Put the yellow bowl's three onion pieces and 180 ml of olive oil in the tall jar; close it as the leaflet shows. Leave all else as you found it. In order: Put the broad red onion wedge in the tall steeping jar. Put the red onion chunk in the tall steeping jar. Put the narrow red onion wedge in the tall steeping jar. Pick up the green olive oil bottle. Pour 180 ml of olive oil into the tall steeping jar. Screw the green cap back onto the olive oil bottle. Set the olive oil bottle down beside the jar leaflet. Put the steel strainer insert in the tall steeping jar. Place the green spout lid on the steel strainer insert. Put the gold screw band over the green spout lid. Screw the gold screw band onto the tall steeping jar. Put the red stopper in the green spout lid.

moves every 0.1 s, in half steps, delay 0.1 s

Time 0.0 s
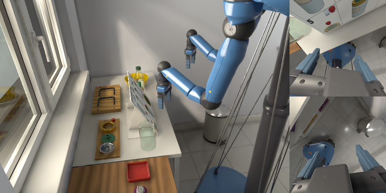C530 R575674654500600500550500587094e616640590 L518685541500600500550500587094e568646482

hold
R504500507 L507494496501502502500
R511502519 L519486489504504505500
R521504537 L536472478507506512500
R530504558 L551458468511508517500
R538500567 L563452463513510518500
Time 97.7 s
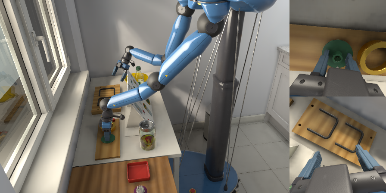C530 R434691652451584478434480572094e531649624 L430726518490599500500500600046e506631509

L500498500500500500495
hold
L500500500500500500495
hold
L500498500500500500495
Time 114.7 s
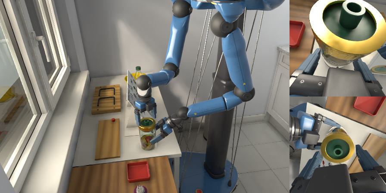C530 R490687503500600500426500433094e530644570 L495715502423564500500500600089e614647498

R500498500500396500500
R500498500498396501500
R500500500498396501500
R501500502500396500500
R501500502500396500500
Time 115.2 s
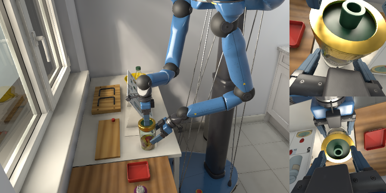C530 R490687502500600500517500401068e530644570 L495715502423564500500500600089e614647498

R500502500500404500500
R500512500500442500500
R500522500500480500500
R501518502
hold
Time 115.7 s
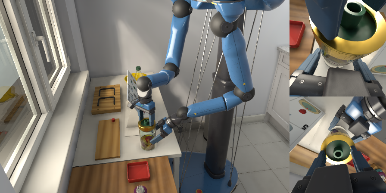C530 R490689503500600500574500433068e530644570 L495715502423564500500500600089e614647498

hold
R500508500500548500500
R500508500500594500500
R500508500500608500500
R500508500500610500500
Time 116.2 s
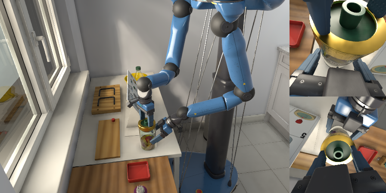C530 R490689503500600500547500412068e530644570 L495715502423564500500500600089e613647498

R500508500500612500500
R500508500500612500500
R498508501500612500500
R497508500500610500500
R497508500500610500500
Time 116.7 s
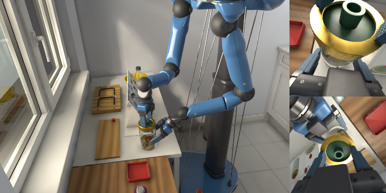C530 R490690503500600500447500415068e530644570 L495715502423564500500500600089e613647498

R498508501500612500500
R498508501500612500500
R498508501500612500500
R497508503500612500500
R497508503500612500500
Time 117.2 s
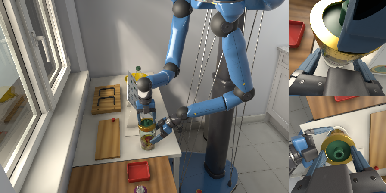C530 R490690502500600500400500503068e530644570 L495715502423564500500500600089e613647498

R497508503500612500500
R497508503500610500500
R497508503502612499500
R498508504502612499500
R498508504500612500500
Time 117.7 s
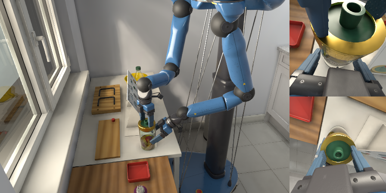C530 R490690502500600500452500588068e530644570 L495715503423564500500500600089e613647498

R498508504500612500500
R500508503500612500500
R500508503500610500500
R500508503500610500500
R500508503500612500500
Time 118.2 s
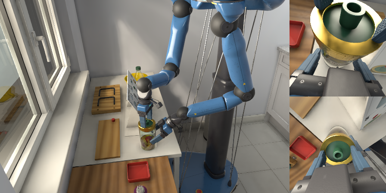C530 R490690502500600500552500586068e530644570 L495715502423564500500500600089e614647498

R501508502500612500500
R501508502500612500500
R501508502500610500500
R501506502500602500500
R501498502500566500500
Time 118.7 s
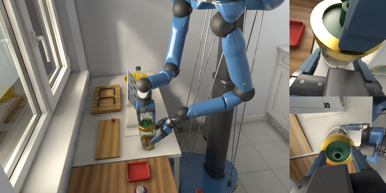C530 R490690503500600500600500498068e530644570 L495715502423564500500500600089e614647498

R500490500500518500500
R500490500500460500500
R500494500500416500500
R501498502500400500500
R500500500500396500500
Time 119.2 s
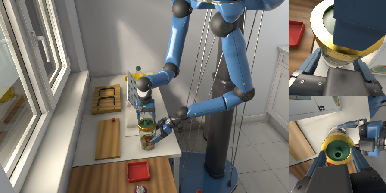C530 R490689503500600500600500503068e530644570 L495715502423564500500500600089e614647498

R500500500500396500500
R500500500499396498500
R501500502499396498500
R501500502500396500500
R500498500498394501500
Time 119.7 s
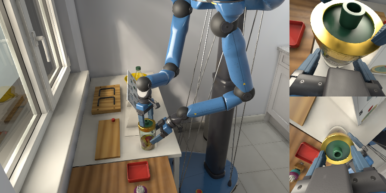C530 R490689503501600500551500586068e530644570 L495715502423564500500500600089e614647498

R500500500500394500500
R500500500500396500500
R500500500500396500500
R500500500500396500500
R500500500500396500500
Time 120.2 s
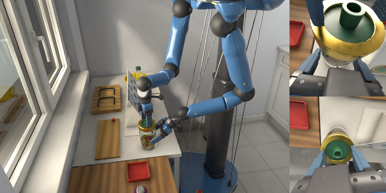C530 R490689503500600500454500589068e530644570 L495715502423564500500500600089e614647498

R501498502498396501500
R501498502498396501500
R500500500500396500500
R500500500500396500500
R500500500500396500500
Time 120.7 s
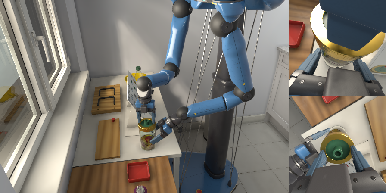C530 R490689503500600500400500509068e530644570 L495715502423564500500500600089e614647498

R500502500501402502500
R500518500501440502500
R501532502500488500500
R501526502500542500500
R501528502500584500500
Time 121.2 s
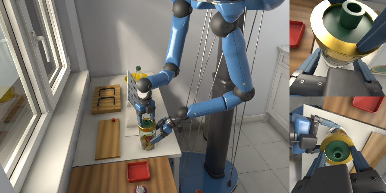C530 R490690502500600500415500447068e530644570 L495715502423564500500500600089e613647498

R501528502500602500500
R500528500500608500500
R500528500500608500500
R500528500500608500500
R500528500500608500500
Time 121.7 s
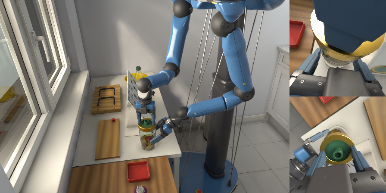C530 R490690503500600500406500534068e530644570 L495715502423564500500500600089e613647498

R500528500500608500500
R498528501500608500500
R498528501500608500500
R497528500500606500500
R497528500500608500500
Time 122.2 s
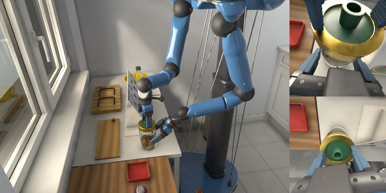C530 R490691503500600500479500598068e530644570 L495715502423564500500500600089e613647498

R498528501500608500500
R497528503500608500500
R497528503500608500500
R497526503500608500500
R497526503500608500500
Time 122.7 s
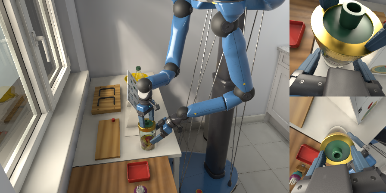C530 R490691502500600500571500570068e530644570 L495715503423564500500500600089e613647498

R497526503500608500500
R497526503500608500500
R498526504500600500500
R498526504500564500500
R500526503500526500500
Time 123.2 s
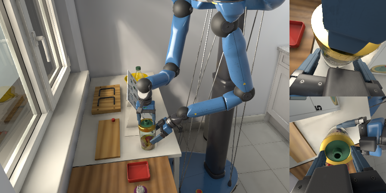C530 R490691502500600500598500481068e530644570 L495715503423564500500500600089e613647498

R500526500
hold
hold
L497498500
R500524500 L498500501500500500500
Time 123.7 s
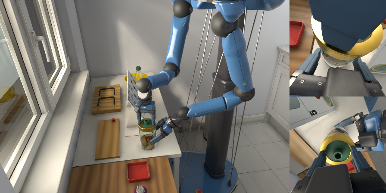C530 R490691503500600500596500473068e530644570 L495715503423564501501500600089e614647498

R500510500
R500492500 L498500501500500500510
R498468501
R491448502499506498500 L501498502
R474456506497508497500 L508492501
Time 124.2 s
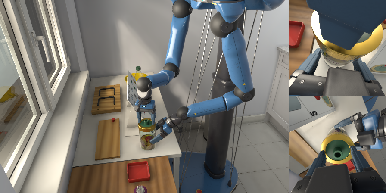C530 R490688503500600500596500471068e530644570 L495715503423564500501500600088e614647498

R454468510497510497500 L518486500
R429474515496514495500 L530474501
R412476519494516492476 L543468501
R403488527495516491500 L548474501
R402504535498516491500 L545486501
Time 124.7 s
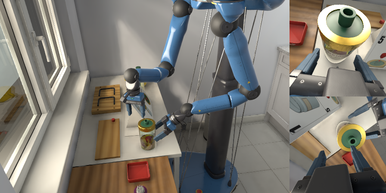C530 R474678506505600496592494461068e521641568 L502709503423564501501500600094e621643497

R408522543499516493500 L537494500
R416536549500516494500 L526500499
R425548557502516496500 L513502500
R433554564505516496500
R444558570507514499500
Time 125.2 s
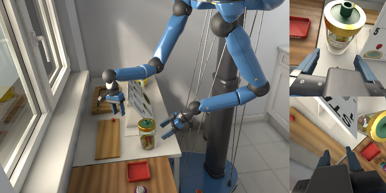C530 R450685519512599494584487447044e507635571 L510708503423564500501500600094e629639495

R452560577507514502500
R463562581507516502500
R471562584510516502500
R475562586511516504500
R478562586509516505500
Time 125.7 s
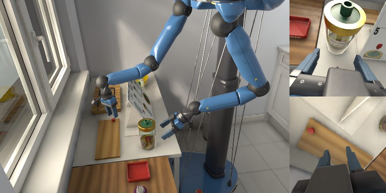C530 R438702541512599500575491434044e501634578 L510708503423564501501500600094e629639495

R480558582508514504500
R482552575508514504500
R485540557508510504500
R491526536504506502500
R496510517501504502500
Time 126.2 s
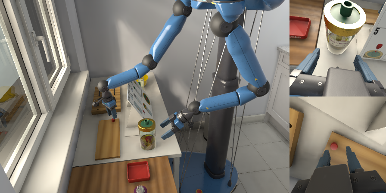C530 R433718562509599507566499425044e499635585 L510708503423564500501500600094e629639495

hold
hold
hold
hold
R500510500502500499500
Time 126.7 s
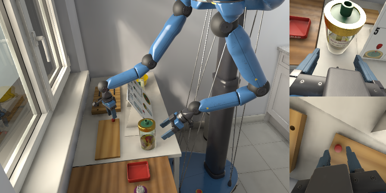C530 R432719564509599507564500423044e498634585 L510708503423564501501500600094e629639495

R502520499
R502526499
R500532500
R498528501
R500520500
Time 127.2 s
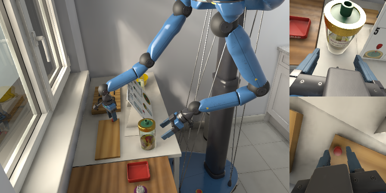C530 R432725564510599508564500423044e494631584 L510708503423564500501500600094e629639495

R500512500
hold
hold
R501498502500500500460
R501500502500500500460
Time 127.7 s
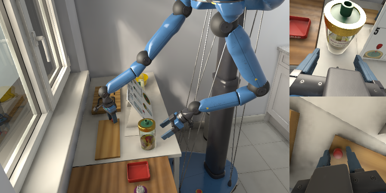C530 R432728564509599508564500423044e491628582 L510708503423564500501500600094e629639495

R500500500500500500460
R500500500500500500461
hold
hold
R502500499
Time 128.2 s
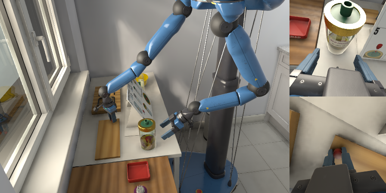C530 R432728564509599508564500423023e491628583 L510708503423564500501500600094e629639495

hold
hold
hold
hold
hold
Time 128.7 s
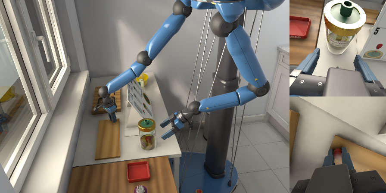C530 R432728564510599508564500423023e491628582 L510708503423564500501500600094e629639495

R500482500
R500464497500498500500
R503450485500486500500
R504440471499474498500 L500498500
R505444459500468497500
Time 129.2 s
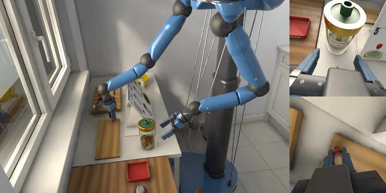C530 R432721562509599508568500426023e497633584 L510708503423564500501500600094e629639495

R505452454500464497500
R504454452499464498500
R504456452499464498500
R507456452499462498500
R507454452499462498500
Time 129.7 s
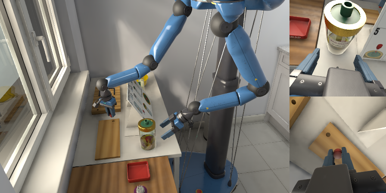C530 R434707550507599510588498453023e500634579 L510708503423564501501500600094e629639495

R511456451500464500500
R514456449500464500500
R519456448500462497500
R520456446500464497500
R526456444499464498500
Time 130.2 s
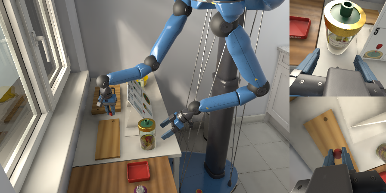C530 R437695536504599512599497488023e502632572 L510708503423564500501500600094e629639495

R533458443499462498500
R542460444499462498500
R547462445499464498500
R551470452499464498500
R552478459500464500500
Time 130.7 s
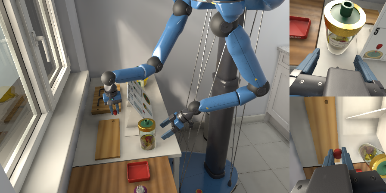C530 R447683520501599512597496524023e506632565 L510708503423564500501500600094e629639495

R551486465498464501500
R549488472498464501500
R552492478500462500500
R551496480500462500500
R551500483500464500500
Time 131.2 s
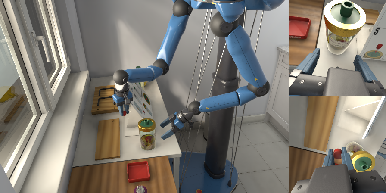C530 R461679510496599511582498557023e515636563 L510708503423564501501500600094e629639495

R551502483498464501500
R554504486498464501500
R552504488498464501500
R552504488498464501500
R552504488500462500500
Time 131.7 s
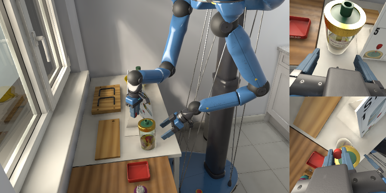C530 R476679506491599507557499582023e525641566 L510708503423564501501500600094e629639495

R551504489500464500500
R545504491498468501500
R533502493498476501500
R522500495500486500500
R510500497502494499500
